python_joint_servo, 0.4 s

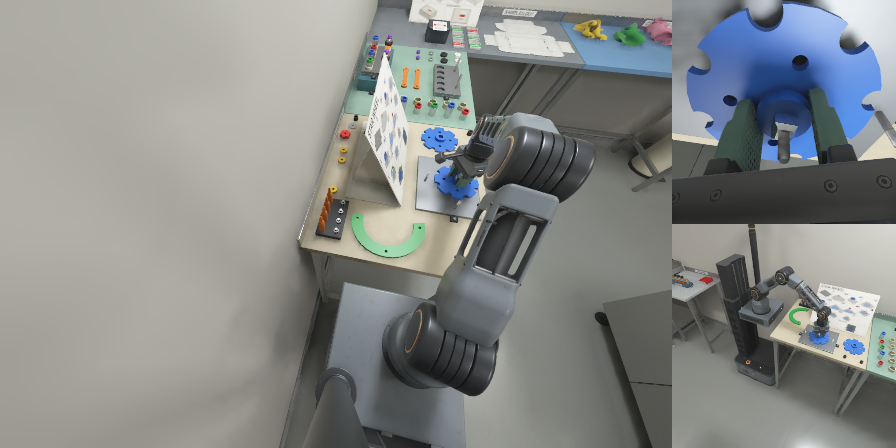R joints 12 45 78 0 57 -127, 597 -114 50, 0 0 -100, 91 42 0, 41. Torso joints 480. Base. Head 12 60. Camera 5 180 641, 49 10 -87, 21 -98 0
arm.servo_j([0.210, 0.784, 1.359, 0.000, 0.997, -2.211])
arm.gripper.move(0.041)
torso.move(0.480)
base.move(0.000, 0.000, 0.000)
head.move(0.210, 1.049)

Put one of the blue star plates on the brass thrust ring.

arm.servo_j([0.210, 0.796, 1.361, 0.000, 0.984, -2.211])
arm.gripper.move(0.051)
